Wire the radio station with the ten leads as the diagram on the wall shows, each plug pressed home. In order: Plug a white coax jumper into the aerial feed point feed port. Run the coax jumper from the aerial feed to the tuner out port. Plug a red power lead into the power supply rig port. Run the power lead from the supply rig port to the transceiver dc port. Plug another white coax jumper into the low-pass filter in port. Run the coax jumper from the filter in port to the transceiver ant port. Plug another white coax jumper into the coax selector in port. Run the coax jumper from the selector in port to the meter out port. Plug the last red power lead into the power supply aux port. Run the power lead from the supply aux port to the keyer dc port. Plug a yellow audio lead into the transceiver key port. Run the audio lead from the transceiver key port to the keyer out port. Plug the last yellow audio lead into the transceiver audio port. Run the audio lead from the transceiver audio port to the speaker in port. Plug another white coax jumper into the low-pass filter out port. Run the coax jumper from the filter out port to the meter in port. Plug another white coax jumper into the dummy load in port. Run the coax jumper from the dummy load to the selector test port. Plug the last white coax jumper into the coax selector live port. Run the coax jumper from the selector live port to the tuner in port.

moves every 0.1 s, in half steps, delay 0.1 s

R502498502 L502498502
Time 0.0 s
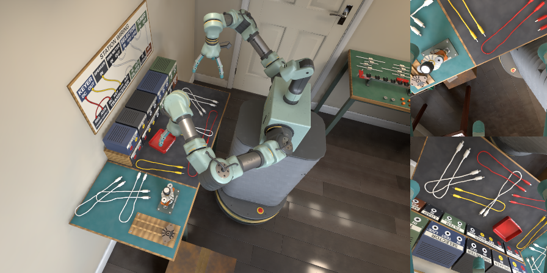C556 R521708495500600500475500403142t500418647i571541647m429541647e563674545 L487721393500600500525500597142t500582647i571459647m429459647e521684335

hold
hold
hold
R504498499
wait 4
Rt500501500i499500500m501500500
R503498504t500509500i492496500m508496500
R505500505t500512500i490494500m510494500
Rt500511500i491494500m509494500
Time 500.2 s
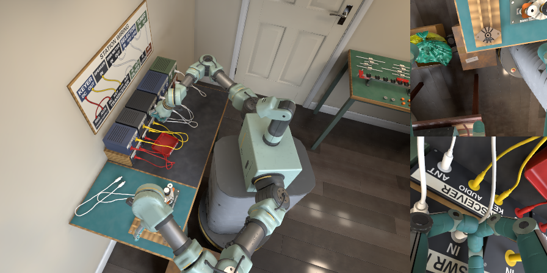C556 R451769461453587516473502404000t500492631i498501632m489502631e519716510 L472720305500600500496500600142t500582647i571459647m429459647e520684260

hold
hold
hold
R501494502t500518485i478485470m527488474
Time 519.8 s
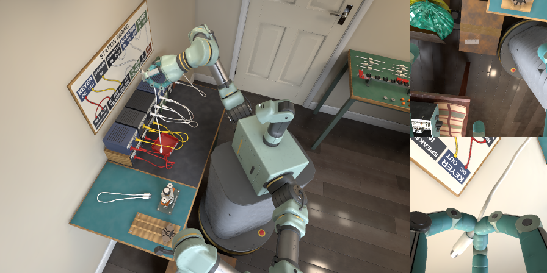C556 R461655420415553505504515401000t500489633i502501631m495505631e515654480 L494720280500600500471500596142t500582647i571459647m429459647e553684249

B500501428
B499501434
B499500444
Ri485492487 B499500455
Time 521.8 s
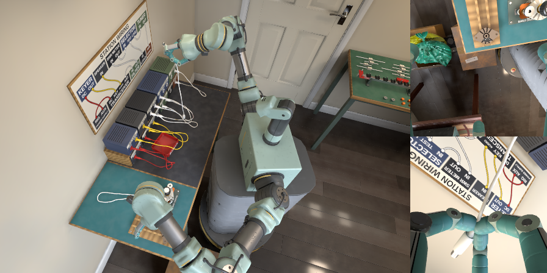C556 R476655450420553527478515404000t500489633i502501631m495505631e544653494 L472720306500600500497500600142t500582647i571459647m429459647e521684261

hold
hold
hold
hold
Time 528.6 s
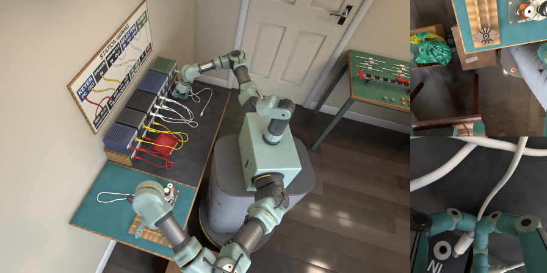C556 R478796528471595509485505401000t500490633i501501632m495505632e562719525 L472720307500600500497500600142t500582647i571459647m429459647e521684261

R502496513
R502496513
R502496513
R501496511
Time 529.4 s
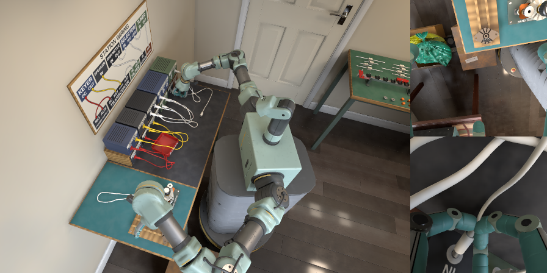C556 R476796531471595509485505401000t500490633i501501632m495505632e561719525 L472720307500600500497500600142t500582647i571459647m429459647e521684261

R490500498
R492502497
R492500497
R492498497
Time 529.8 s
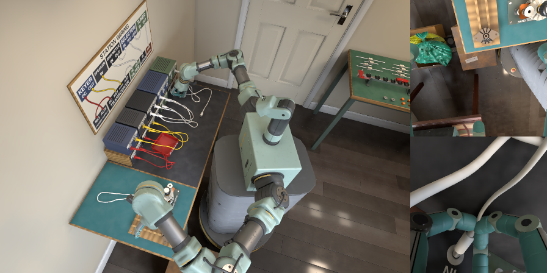C556 R475797531471595509485505401000t500490633i502501632m495505632e559718525 L472720307500600500497500600142t500582647i571459647m429459647e521684261

R494492496t500515489i483491484m514489486
R494486496t500516488i482490482m516488484
R495482494t500518486i480489479m517487481
R495478494i479488478m518487480
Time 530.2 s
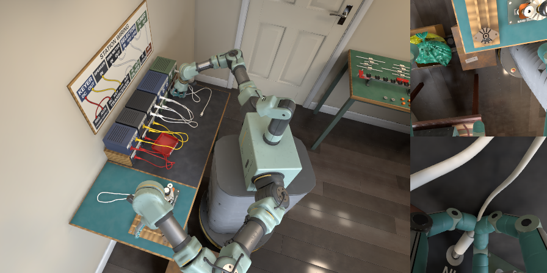C556 R475797531471595509485505401000t500490633i502501632m496505632e559718525 L472720307500600500497500600142t500582647i571459647m429459647e521684261

R496476493
R495476494
R495476494
R495478494501502506500
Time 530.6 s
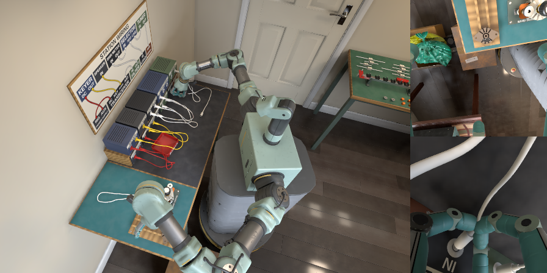C556 R475794530471595509485505401000t500490633i502501632m496505632e560718525 L472720307500600500497500600142t500582647i571459647m429459647e521684261

R495480494503504514500t500518485
R496484496505506522500
R495488498505508529500
R495490498506508530500e538510503
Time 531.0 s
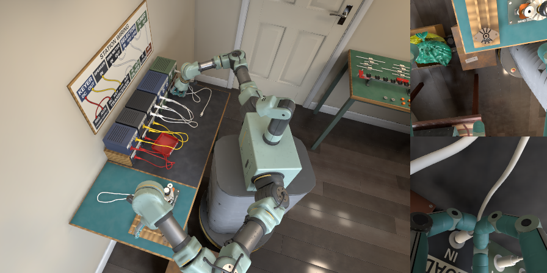C556 R475793530461591513481506402000t500490633i501501632m496505632e565720526 L472720307500600500497500600142t500582647i571459647m429459647e521684261

R493490499504506525500e524504503
R488490499502504517500
R487490500501502511500
hold
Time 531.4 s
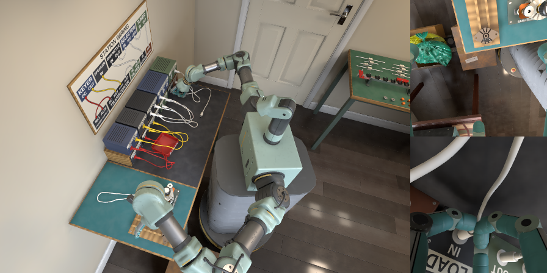C556 R474793530453587515478505403000t500490633i502501632m496506632e568721526 L472720307500600500497500600142t500582647i571459647m429459647e521684261

R487490502
R502498499500500500500
hold
hold
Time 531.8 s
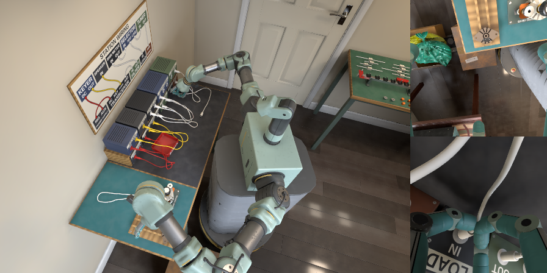C556 R474793530453587515478505403000t500490634i501501632m496506632e569721526 L472720307500600500497500600142t500582647i571459647m429459647e521684261

Rt500519485
R499492498
hold
Rt500522481i476486471m521484474
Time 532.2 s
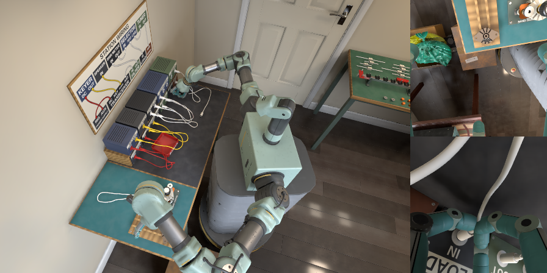C556 R474793530454587515478505403000t500490634i501501632m497506632e569721526 L472720307500600500497500600142t500582647i571459647m429459647e521684261

Rt500524478i474485467m523483470
R497490499i473485466m523482469
R497488499
R496488497502498504500
R496486497i473484465m524482468
R495488498
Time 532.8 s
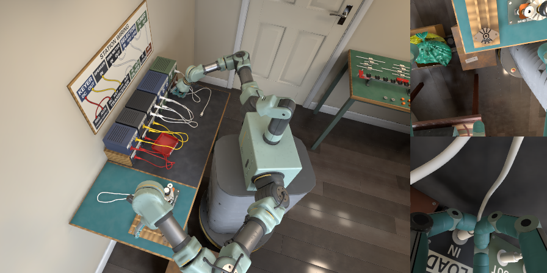C556 R474793530453587515478505403000t500490634i501501632m497506632e569721526 L472720307500600500497500600142t500582647i571459647m429459647e521684261

R491488500
R489490501
R485490501
R481490503
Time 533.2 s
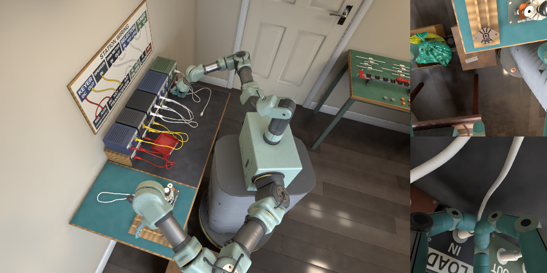C556 R474792530453587515478505403000t500490634i502501632m497507632e569721526 L473720307500600500497500600142t500582647i571459647m429459647e521684261

R479490504i473485466m524481469
R476490505t500522480i475486470m521482473
R474490506t500520483i477487474m519483477
R476492505t500518485i479488478m517485480
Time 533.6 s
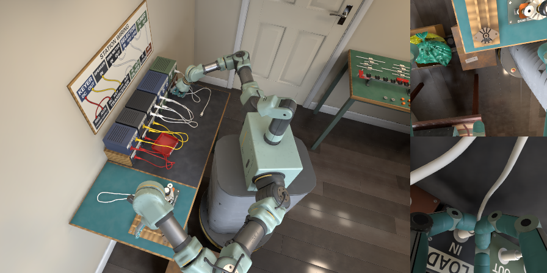C556 R473792530454587515478505403000t500490634i502501632m497508632e567720526 L472720307500600500497500600142t500582647i571459647m429459647e521684261

R473488505t500516488i481490482m514486484
R471490506t500513490i484491486m511488488
R468490507t500511492i486493489m508489491
R498500501500500500500t500512492m509489490
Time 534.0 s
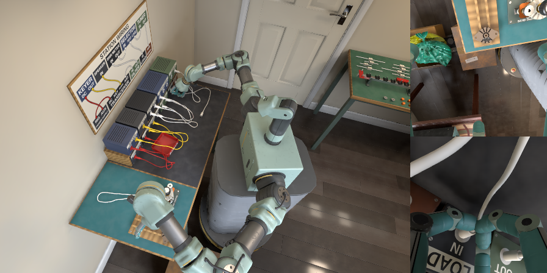C556 R472792530454587515478505403000t500490633i504500632m497508632e566720526 L473720306500600500497500600142t500582647i571459647m429459647e521684261

Ri483492488m509488490
Ri483492487m509489489
Rt500513491i483492487m510489489
Rt500514490i482491486m511489488
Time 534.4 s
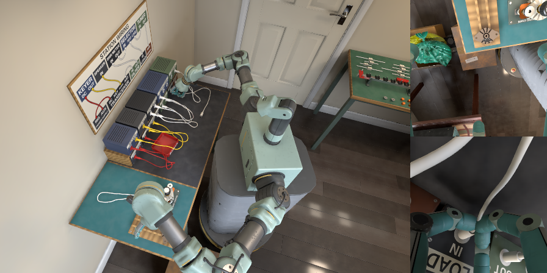C556 R473793530454587515478506403000t500490633i504501632m497507632e567720526 L472720307500600500497500600142t500582647i571459647m429459647e521684261

Ri482491485m512488487
Ri481491484m513489486
R497496499t500510492i487494489m508492490
R503496496t500500496i500501496m498498496
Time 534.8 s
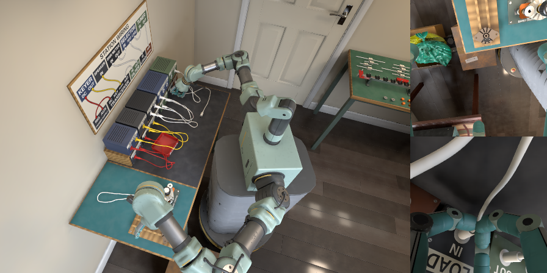C556 R473793530454587515478506403000t500490633i503501632m497507632e567720526 L472720307500600500497500600142t500582647i571459647m429459647e521684261

Rt500492500i512508500m488504500
R505496497t500490500i515509501m487504501
R510492497t500492500i517509502
R513484495i509505501m494501501
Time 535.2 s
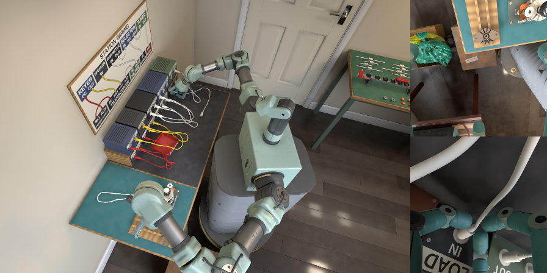C556 R473792530454587515478505403023t500479633i518510632m485510632e568720526 L472720307500600500497500600142t500582647i571459647m429459647e521684261

R519472493498500496500t500499500i502501501
R527460491495500491500t500501500
R542446486495498480500i498499500
R556436478493494472500
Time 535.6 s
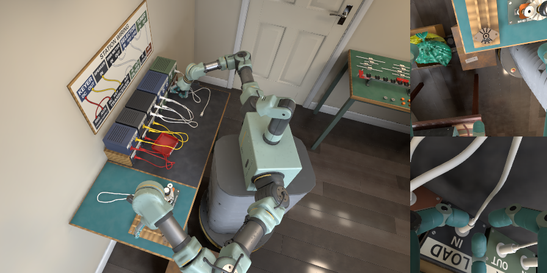C556 R478786528460591513479505402024t500480633i518510633m483510632e571721526 L472720307500600500497500600142t500582647i571459647m429459647e521684261

R568438466497480468500
R573448454503460467500
R574464442511438468500
R575476435513420469500
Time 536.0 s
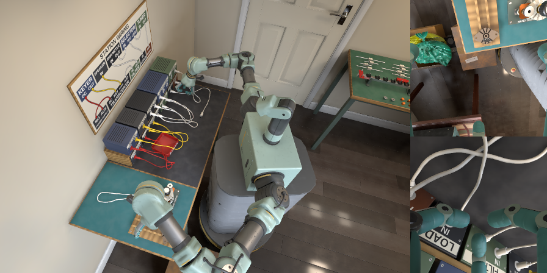C556 R489779522473596508499508400024t500480633i517510633m483510632e575721526 L472720307500600500497500600142t500582647i571459647m429459647e521684261

R574482429512410471500
R574484429512406474500
R576484428508406476500
R576484428506406477500
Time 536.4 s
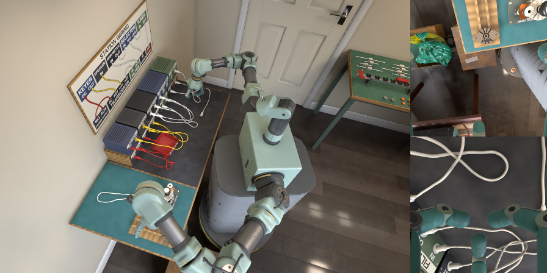C556 R502776510486599504552511415024t500480633i517510633m483510632e579721526 L472720307500600500497500600142t500582647i571459647m429459647e521684261

R573484427503406479500e508506498
R570486431501408479500
R560488441500420482500
R547490456498440487500
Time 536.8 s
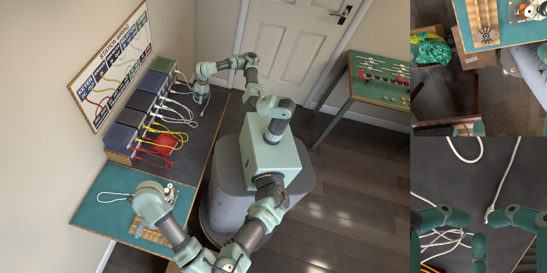C556 R515774497497600501591503459024t500480633i517510633m483510632e581722525 L472720307500600500497500600142t500582647i571459647m429459647e521683261

R530492471498464492500
hold
R506496495499494498500
hold
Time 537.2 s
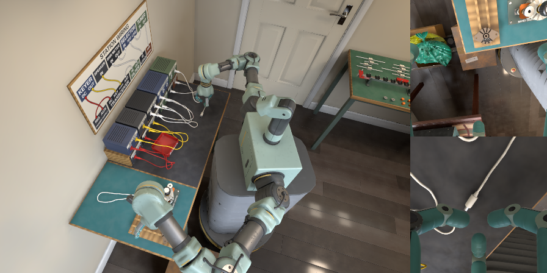C556 R518773495500600500595500469024t500480633i517510633m483510632e581721525 L472720307500600500497500600142t500582647i571459647m429459647e521683261

hold
hold
R502510499500502500500
R501524497
R503550496500506500500
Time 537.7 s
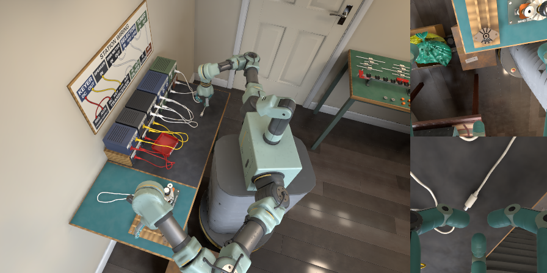C556 R518775495500600499595500469024t500480633i517510633m483510632e581722525 L472720307500600500497500600142t500582647i571459647m429459647e521683261

R503570496500506500500
R503582496500508500500e493510499
R503580496e491510500
R503566496501506502500e491508500
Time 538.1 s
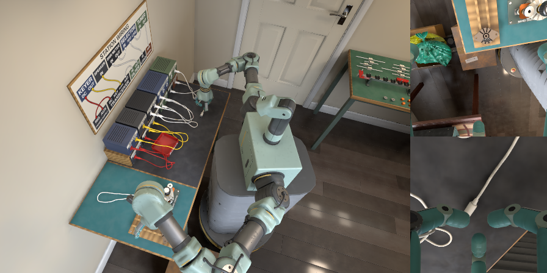C556 R518787494501600499594499466024t500480633i517510633m483510632e581723525 L472720307500600500497500600142t500582647i571459647m429459647e521684261

R503550496e489500501
R503538496e489498501
R501530497e489500501
R502520499
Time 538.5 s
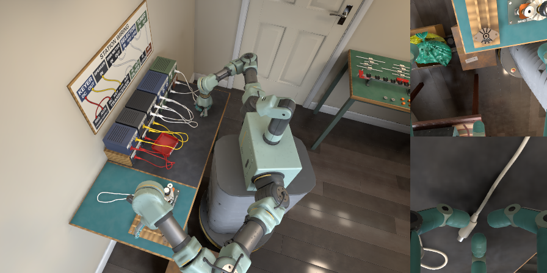C556 R518796494500600500593500464024t500480633i517510633m483510632e579723526 L472720307500600500497500600142t500582647i571459647m429459647e521684261

R502512499
hold
hold
hold
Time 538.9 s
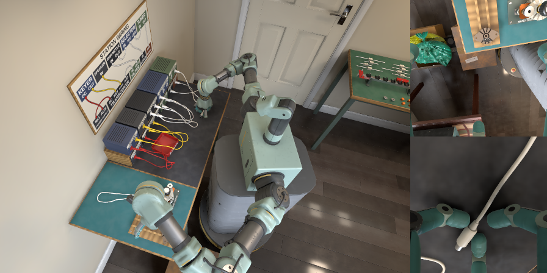C556 R518798494500600500593500464023t500480632i517510632m483510632e579723526 L472720307500600500497500600142t500582647i571459647m429459647e521683261

Rt500503500i497498500m503498500
Rt500504500i496498500
Rm504498500
R502500499t500504501i496498501m504498501
Rt500498501i496498501m499500501
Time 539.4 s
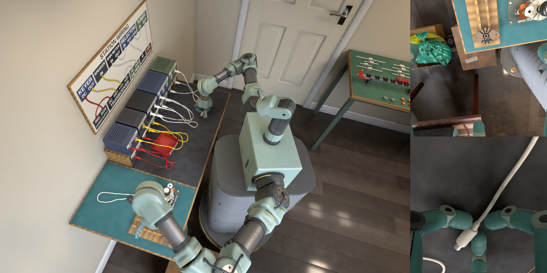C556 R518798494500600500593500464015t500484633i513507632m487509633e579723526 L472720307500600500497500600142t500582647i571459647m429459647e521684261

hold
Ri496497500
Rt500499500i496498500
Ri496498500
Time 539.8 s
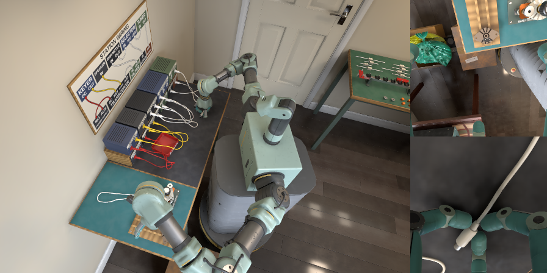C556 R518798494500600500593500464013t500482632i508505632m486508632e579723526 L472720307500600500497500600142t500582647i571459647m429459647e521683261

Ri496498500
Ri496498501
Ri496498501
Ri496498501
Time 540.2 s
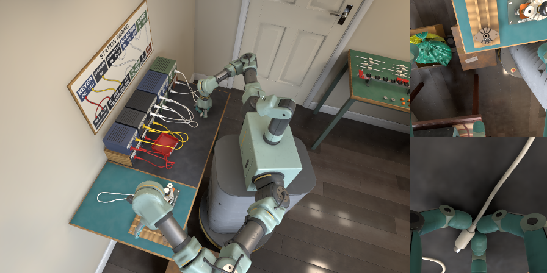C556 R518798494500600500593500464009t500482632i503502632m486508632e579723526 L472720307500600500497500600142t500582647i571459647m429459647e521683261

Ri496497500
Rt500503499i498498498m503498498
Rt500507497i494496494m508495495
Rt500511495i490494490m513492492
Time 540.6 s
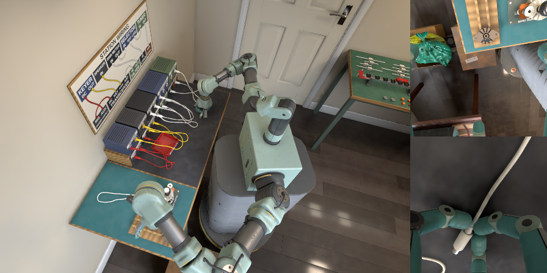C556 R518798494500600500593500464005t500484631i501501631m488507631e579723526 L472720307500600500497500600142t500582647i571459647m429459647e521684261

Rt500510495i489493490m511493493
Rt500506497i493495494m506496496
R504492498t500505498m506497497
R502484499t500505498i492496495
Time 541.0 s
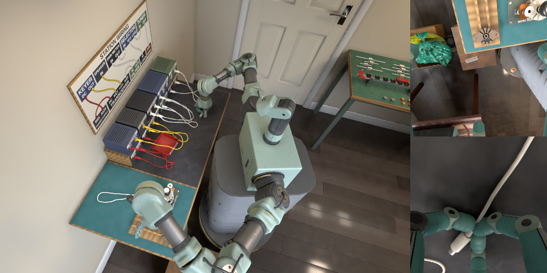C556 R518798494500600500593500464000t500487631i500501631m490505630e579723526 L472720307500600500497500600142t500582647i571459647m429459647e521683261

R502474499i492495494m507497496
R502464499t500506497
R502456499
R502452499t500507496i490494492m509495495
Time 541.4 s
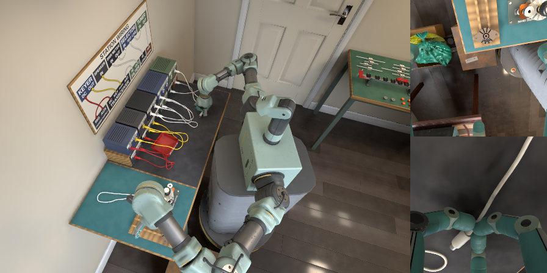C556 R518792494500600500593500464001t500487632i500501632m490505631e580723525 L472720307500600500497500600142t500582647i571459647m429459647e521683261

R502464499t500508495i489493490m510494493
Rt500510494i488492489m511494492
Rm511494492
Ri488493489
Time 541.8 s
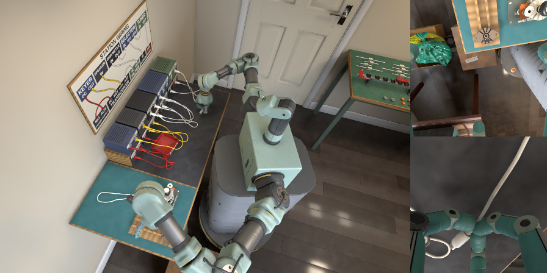C556 R518789494500600500593500464000t500488632i500500631m490505631e581723525 L472720307500600500497500600142t500582647i571459647m429459647e521683261

Ri488493489m512494492
hold
hold
R495482498
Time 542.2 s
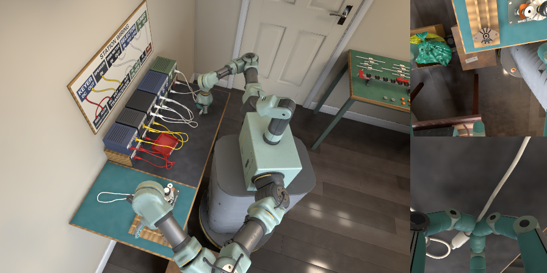C556 R518789494500600500593500464000t500488632i499500631m490504631e581723525 L472720307500600500497500600142t500582647i571459647m429459647e521683261

R488464499t500513491i483490483m518491486
R473440500503508501500t500515489i481489479m520490483
R462428501501520502500t500515489
R450430503501542506500t500512491i484491484m517492487
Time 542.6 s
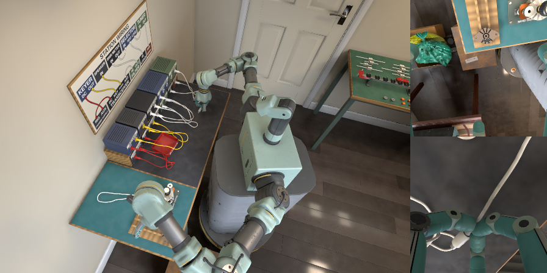C556 R514782494499600500592501460000t500489631i499500631m490504631e577721526 L472720307500600500497500600142t500582647i571459647m429459647e521683261

R442442505501566511500t500511493i486492486m515493489
R436456506502584513500t500499501i501500501m502500502
R433464505500594513500m504499502
R432466503497598517500i501500501
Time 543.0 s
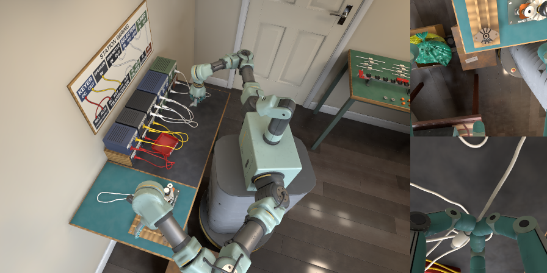C556 R503773495494600502566506425001t500487633i500501633m490505633e570718526 L472720307500600500497500600142t500582647i571459647m429459647e521683261

R432468503496598518500m505498500
R435468504492598520500m506496499
R433470505491596518500
R428478509491582518500m507496498
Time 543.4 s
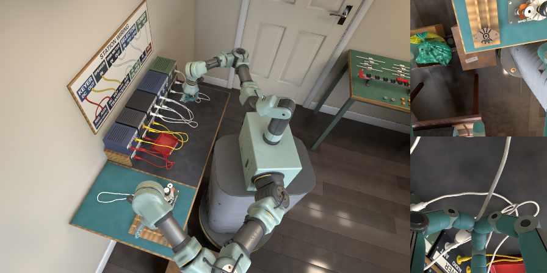C556 R489768497484599505506506400001t500486634i502501635m491505636e562715525 L472720307500600500497500600142t500582647i571459647m429459647e521683261

R421490513492564515500m508495497
R420504518496540509500m508495497e442484487
R423512521498520505500t500503498i496498496m506496495e441482485
R442514518t500506496i492496493m509495492
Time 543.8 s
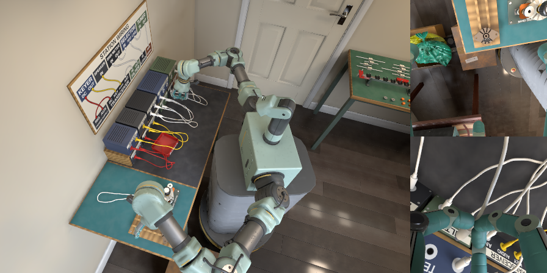C556 R476769500481598506483503402001t500486634i503501635m492505636e553713524 L472720307500600500497500600142t500582647i571459647m429459647e521683261

R462510513501502502500
Rt500506497
Rm508495494
R502498499
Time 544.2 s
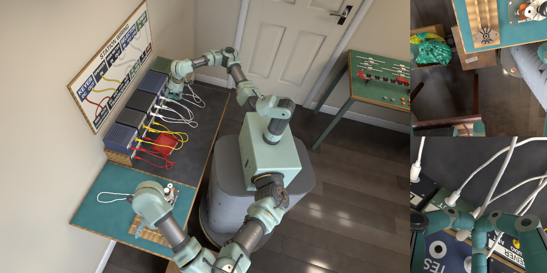C556 R472770501480598507482503402001t500486633i503501635m493505635e549712523 L472720307500600500497500600142t500582647i571459647m429459647e521683261

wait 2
R502496499
R501494502
R500492504499500503500
R499488507500500504500
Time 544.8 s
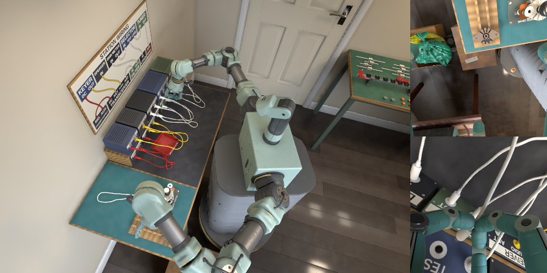C556 R472770501480598507482503402001t500486633i503501635m493505635e549712523 L472720307500600500497500600142t500582647i571459647m429459647e521683261

R500488509501500506500
R500488509503500505500
R500488509503500505500
R498488510503500505500
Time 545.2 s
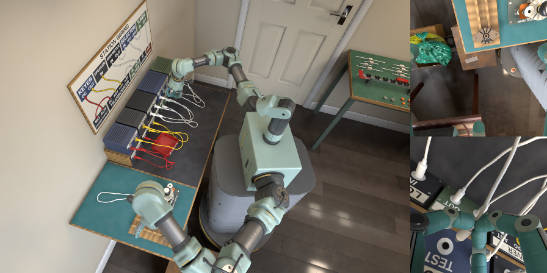C556 R471768504477597508482503402001t500486633i503501635m493505635e551712523 L472720307500600500497500600142t500582647i571459647m429459647e521683261

R498488510501500506500
R500488509501500506500
R500490509501500506500
R499490507503500505500
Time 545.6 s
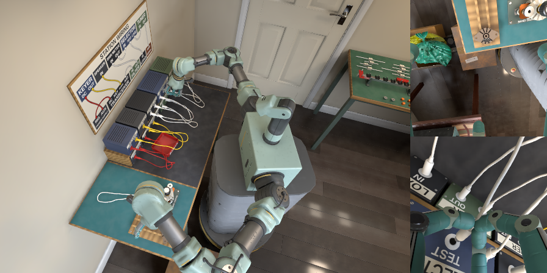C556 R471767505473596508482503402001t500486633i503501635m493505635e553713524 L472720307500600500497500600142t500582647i571459647m429459647e521683261

R496494506
R495498503
R491502500
R490502498
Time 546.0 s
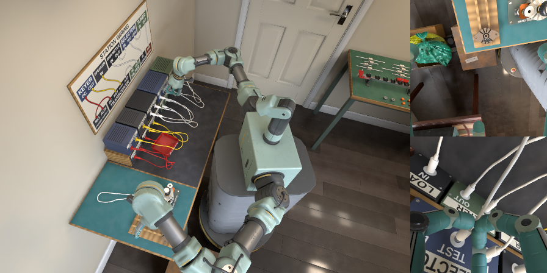C556 R469767506472596509482504402001t500486633i503501635m493505635e553713524 L472720307500600500497500600142t500582647i571459647m429459647e521683261

R490502498
R492502497
R492500497
R493498495m509494493
